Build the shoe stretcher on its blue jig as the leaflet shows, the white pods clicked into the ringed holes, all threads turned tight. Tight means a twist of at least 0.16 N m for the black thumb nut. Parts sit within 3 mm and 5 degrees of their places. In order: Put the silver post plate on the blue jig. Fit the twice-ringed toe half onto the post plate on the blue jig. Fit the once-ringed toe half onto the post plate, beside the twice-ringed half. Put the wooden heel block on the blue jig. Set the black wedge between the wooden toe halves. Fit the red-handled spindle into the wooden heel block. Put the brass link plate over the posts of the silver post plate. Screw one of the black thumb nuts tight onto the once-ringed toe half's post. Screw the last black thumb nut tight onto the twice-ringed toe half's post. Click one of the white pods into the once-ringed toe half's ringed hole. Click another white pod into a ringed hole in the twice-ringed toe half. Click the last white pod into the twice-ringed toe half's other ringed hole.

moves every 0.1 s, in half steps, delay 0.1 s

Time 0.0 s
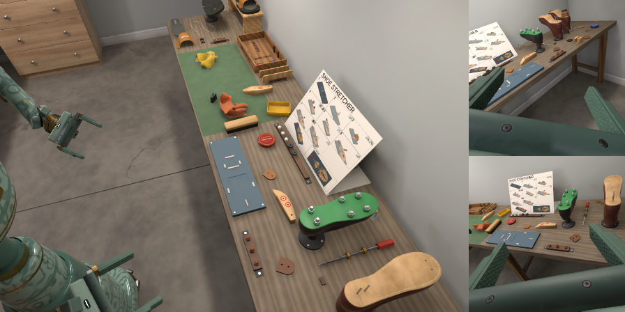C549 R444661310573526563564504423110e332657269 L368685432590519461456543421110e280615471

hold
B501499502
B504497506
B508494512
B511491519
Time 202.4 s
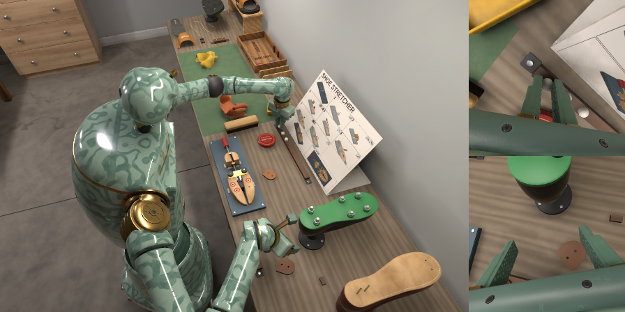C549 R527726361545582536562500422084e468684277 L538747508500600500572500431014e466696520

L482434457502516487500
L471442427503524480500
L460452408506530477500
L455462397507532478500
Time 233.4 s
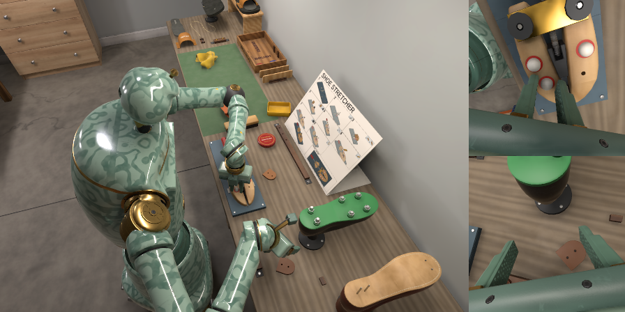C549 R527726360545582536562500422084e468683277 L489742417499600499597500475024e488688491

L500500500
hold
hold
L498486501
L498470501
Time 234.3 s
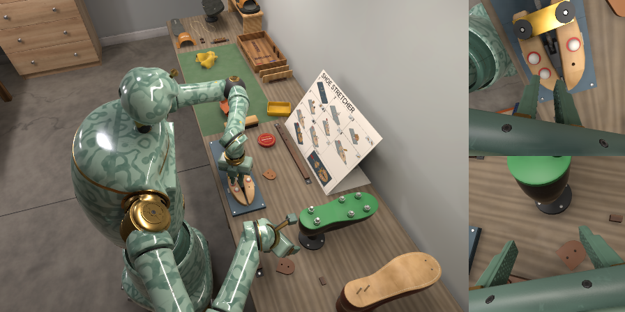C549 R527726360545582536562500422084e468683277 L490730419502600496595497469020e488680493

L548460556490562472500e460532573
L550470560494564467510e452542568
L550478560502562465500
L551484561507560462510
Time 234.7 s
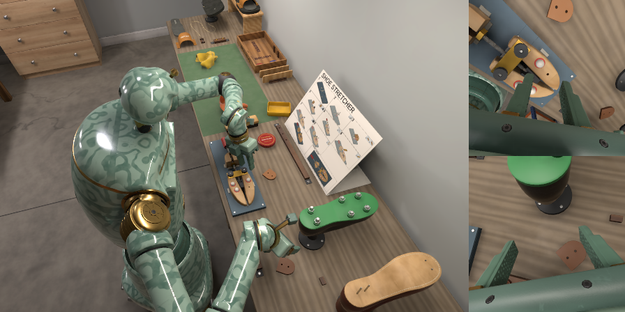C549 R527726361545582536562500422084e468683277 L501721431519597484569475432036e480686507

L551488561515560460500
L550490564522558461513
L548494565529556460500
L549496567532556463500e450542529
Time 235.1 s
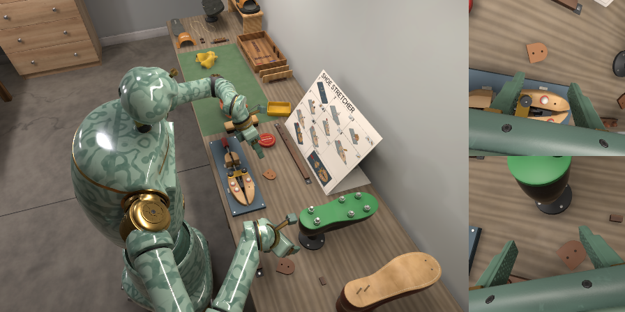C549 R527726361545582536562500422084e468683277 L512719445539590482524472407059e469694517

L550496569534556466500e450538526
L547498568532552472500e450528526
L535500554525540480500e461518521
L522498534516526487500
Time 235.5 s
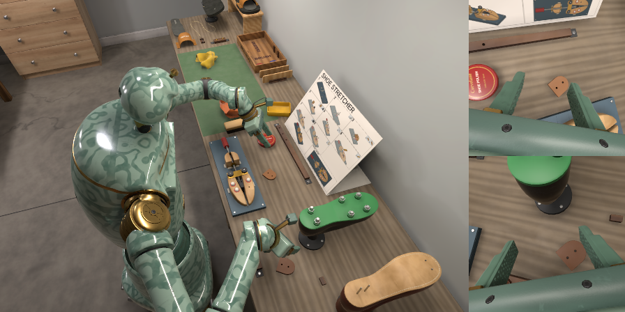C549 R527726361545582536562500422084e468683277 L522718460553583484480494402059e459702523

L510498515508512494500
hold
hold
hold
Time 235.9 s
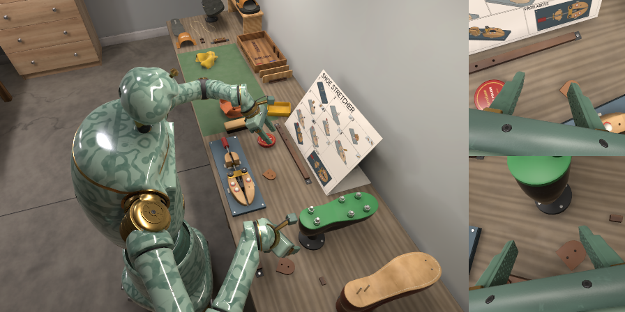C549 R527726361545582536562500422084e468683277 L524718463555582484472500404059e455703525

hold
hold
L499498498
hold
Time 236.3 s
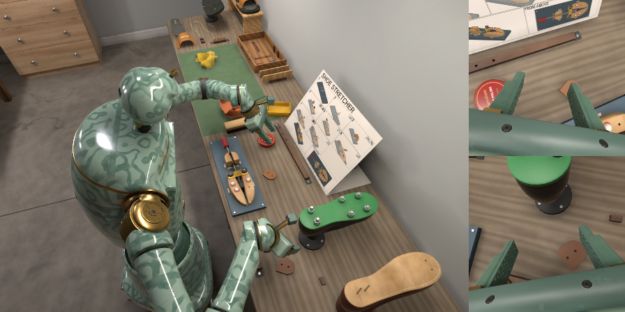C549 R527726361545582536562500422084e468683277 L524718463555582484472500404059e455703525

L499500498
hold
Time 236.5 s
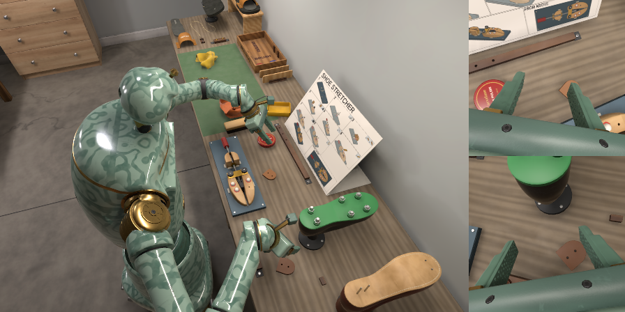C549 R527726361545582536562500422084e468683277 L524718463555582484472500404059e456703525

hold
hold
hold
hold
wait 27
done
